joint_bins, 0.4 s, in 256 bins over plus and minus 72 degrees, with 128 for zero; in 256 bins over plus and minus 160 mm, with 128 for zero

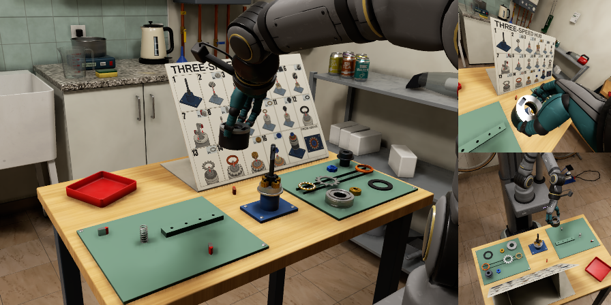R joints -121 24 -115 115 -9 46 83, 463 47 196, 30 17 -94, 48 -88 -1, 47, tips 13 9 104, 20 68 105, 5 68 105. Torso joints 530. Base. Camera -116 465 422, 77 -54 -36, -56 -83 3

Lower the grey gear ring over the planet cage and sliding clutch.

163 124 149 117 120 138 145 100 128 130 128 128 127 128 128 127 128 128 128 128 128
